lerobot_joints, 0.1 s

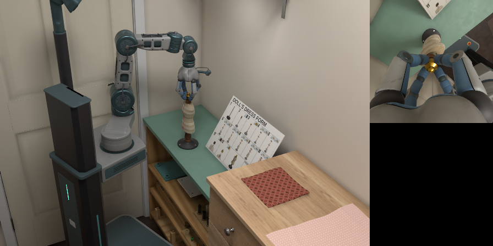R joints -39 73 0 104 0 77 163, 455 -73 281, 0 0 -100, -96 29 0, 22, tips 0 -20 157, 21 0 157, 0 21 157, -20 0 157. Torso joints 560. Base. Camera -1000 -1467 1300, 62 60 -50, 70 -71 0
{"j1.pos": -39.4, "j2.pos": 73.3, "j3.pos": -0.3, "j4.pos": 103.7, "j5.pos": -0.1, "j6.pos": 76.8, "j7.pos": 163.0, "grip.pos": 14, "thumb_x.pos": 0.0, "thumb_y.pos": -20.3, "thumb_z.pos": 157.2, "index_x.pos": 20.7, "index_y.pos": 0.0, "index_z.pos": 157.2, "middle_x.pos": 0.0, "middle_y.pos": 20.7, "middle_z.pos": 157.5, "ring_x.pos": -20.5, "ring_y.pos": 0.0, "ring_z.pos": 156.9, "t1.pos": 559.9, "forward.pos": 0.0, "left.pos": 0.0, "turn_left.pos": 0.0}

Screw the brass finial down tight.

{"j1.pos": -39.4, "j2.pos": 73.3, "j3.pos": -0.4, "j4.pos": 103.6, "j5.pos": -0.2, "j6.pos": 76.9, "j7.pos": 163.1, "grip.pos": 4, "thumb_x.pos": 0.0, "thumb_y.pos": -9.9, "thumb_z.pos": 152.3, "index_x.pos": 5.7, "index_y.pos": 0.0, "index_z.pos": 149.3, "middle_x.pos": 0.0, "middle_y.pos": 5.1, "middle_z.pos": 149.5, "ring_x.pos": -5.7, "ring_y.pos": 0.0, "ring_z.pos": 149.1, "t1.pos": 560.0, "forward.pos": -0.1, "left.pos": 0.0, "turn_left.pos": 0.0}
